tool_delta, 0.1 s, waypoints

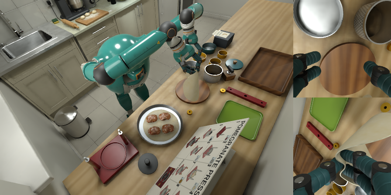R 170 495 545, 54 84 -4, -84 54 8, 0, tips 0 -6 147, 12 5 148, -12 6 148. L 207 587 765, 20 97 -15, 78 -25 -57, 59, tips 0 39 145, 12 -37 147, -12 -38 147. Base. Camera 1658, -10 78 62, 99 12 0

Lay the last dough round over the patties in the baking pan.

R592533480500500500500t500507497i500493497m500494497 L500500500500500500501t500500500i500499500m500501500 B500500500
